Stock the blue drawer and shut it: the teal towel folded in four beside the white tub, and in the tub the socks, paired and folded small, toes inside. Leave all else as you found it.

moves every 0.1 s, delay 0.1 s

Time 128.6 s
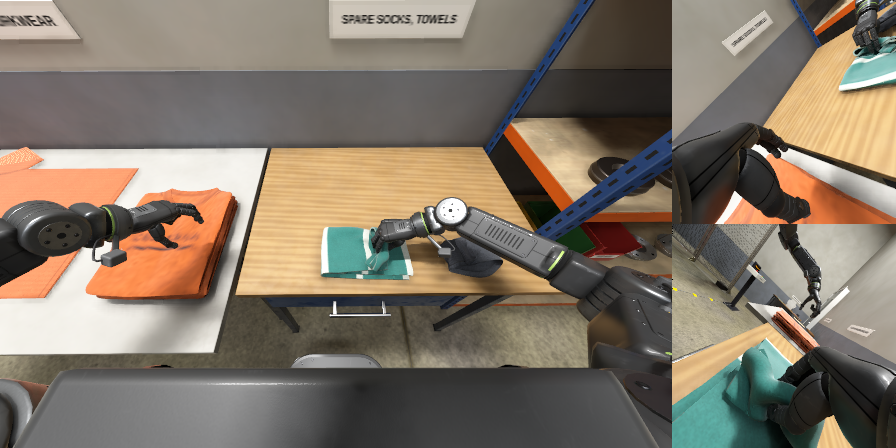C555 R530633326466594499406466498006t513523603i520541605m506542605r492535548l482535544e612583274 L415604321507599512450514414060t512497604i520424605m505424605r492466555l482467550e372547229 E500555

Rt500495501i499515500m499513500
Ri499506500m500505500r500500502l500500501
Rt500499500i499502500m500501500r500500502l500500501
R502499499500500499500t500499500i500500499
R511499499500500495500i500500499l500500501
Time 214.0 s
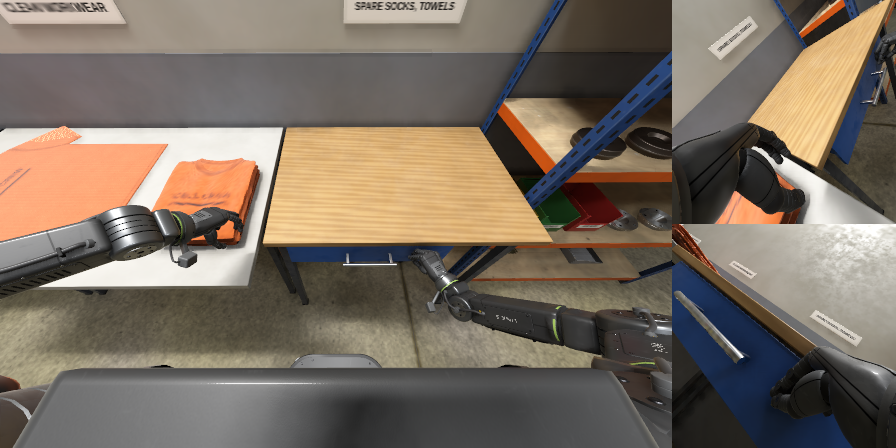C555 R564664335470571564469429564000t513534604i520541605m505538604r491534551l482534546e614589262 L437613323505599510454511412040t512487604i520435605m505435605r492466555l482467550e373549249 E500555

R500500500
Rt501506498
Rm499503502
Rt501505498m499503501
hold
Rm500503501
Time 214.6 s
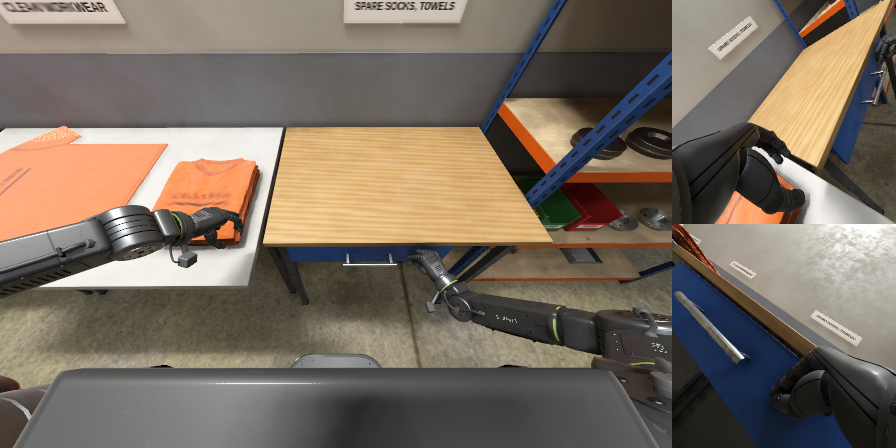C555 R564664335470571564469429564000t513534604i520541605m504538603r491534551l482534546e615589261 L437613323505599510454511412040t512487604i520435605m505435605r492466555l482467550e373549248 E500555

Ri501501500
R502499496
R502497488
R504491476499500500500i500501500
R506484466497501499500i501503500
R510474461494502498500t500501499i501504500m500502500
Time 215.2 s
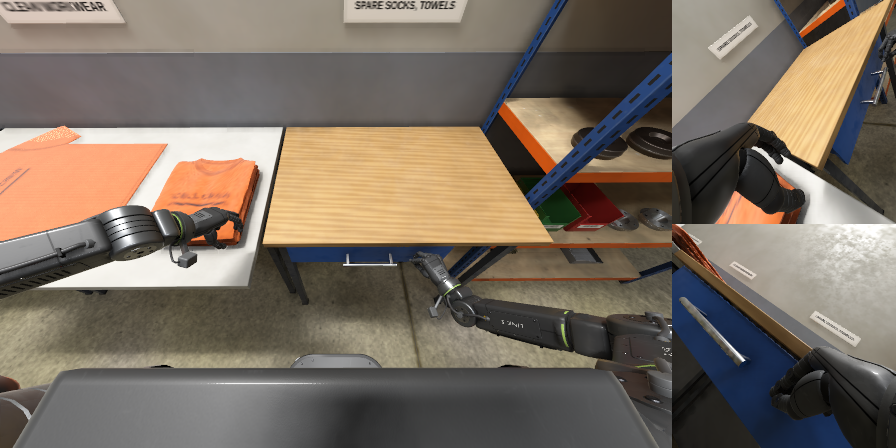C555 R565662329470571563469430564000t513535604i520541605m504541605r491534551l482534546e616588259 L437613323505599509454511412040t512487604i520435605m505435605r492466555l482467550e373549248 E500555

R512465462491503497500t500490501i502513502m500513502r500500502l500500501
R516457466488504495500t500479501i502521502m501522502r500499503
R519450470485505494500t500478500i501523500m501518500
R518450474485504494500i500516499m501514499r500499502l500500501
R515457479487503495500i499509498r500500502l500500501
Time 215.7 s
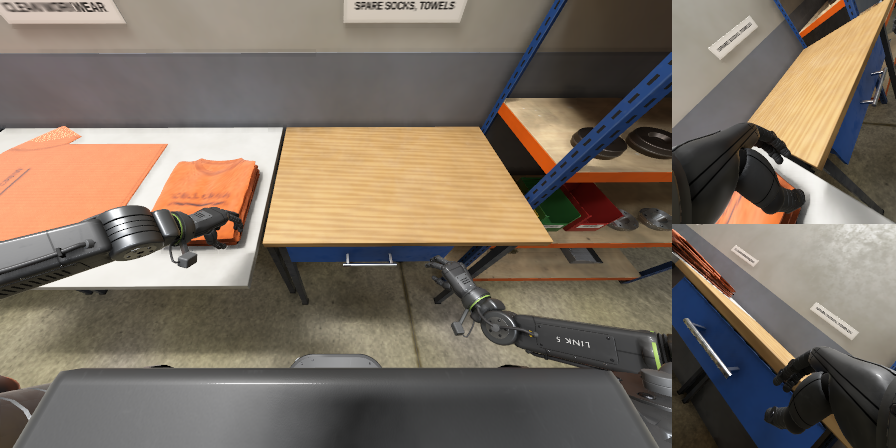C555 R572646315479583552470444577032t513516605i522561607m505561606r492534554l482534547e627569248 L437613323505599510454511412040t512487604i520435605m505435605r492466555l482467550e372549248 E500555

R510470486491502497500t500498500i499503499l500500501
R505484492i499501499m500501500l500500501
Rl500500501
Rt500501500
Ri499499500
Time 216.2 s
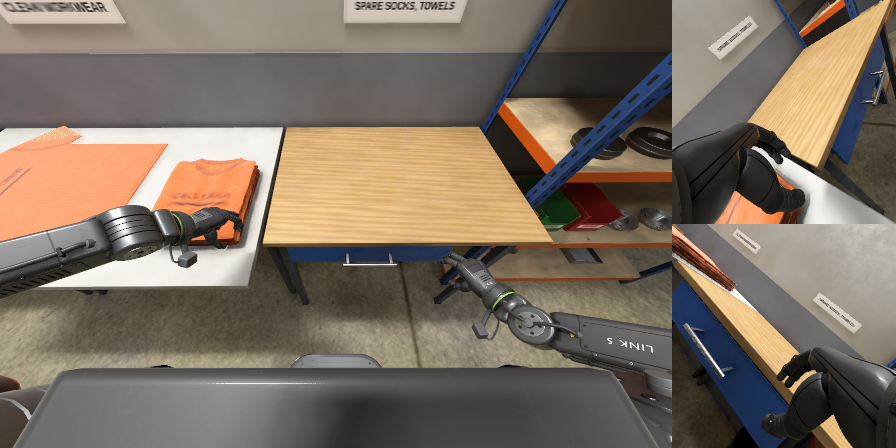C555 R575636310484588544470453583042t513512604i520566605m505566605r492534555l482533549e631554242 L437613323505599510454511412040t512487604i520435605m505435605r492466555l482467550e373549248 E500555

hold
Rl501500501
hold
hold
Rl500499500
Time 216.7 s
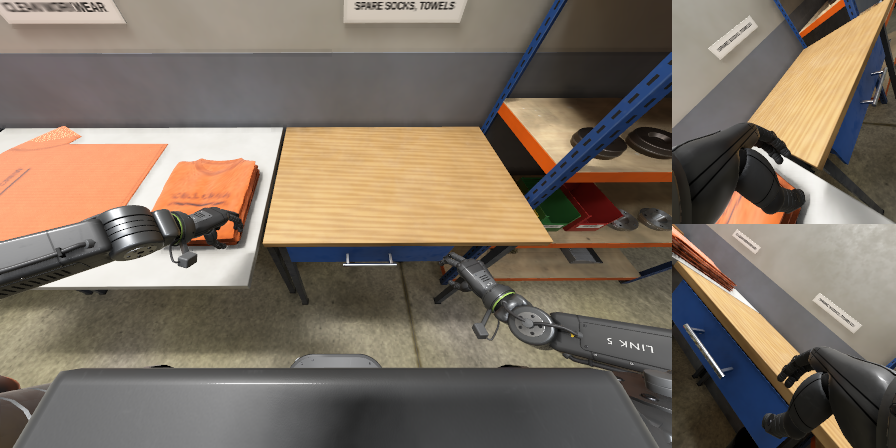C555 R575636310484588544470453583041t513512604i520565605m505566605r492534555l482533550e631554242 L437613323505599510454511412040t512487604i520435605m505435605r492466555l482467550e372549248 E500555

hold
hold
hold
hold
hold
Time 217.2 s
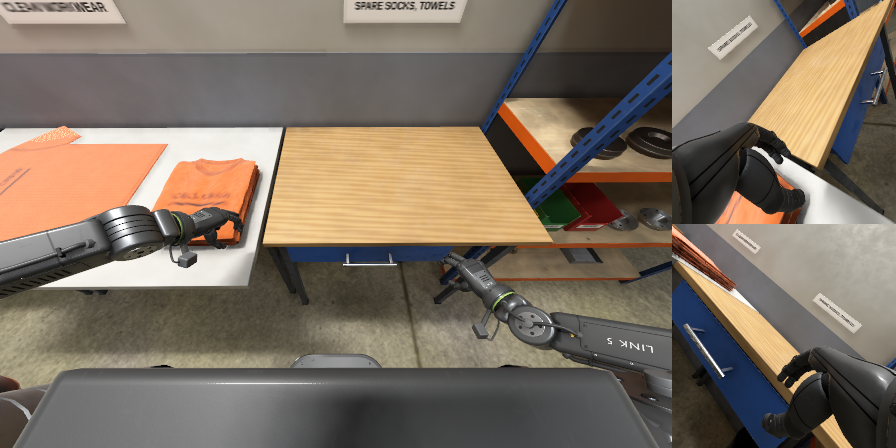C555 R575636310484588544470453583041t513512604i520565605m505566605r492534555l482533550e631554242 L437613323505599510454511412040t512487604i520435605m505435605r492466555l482467550e372549248 E500555

done
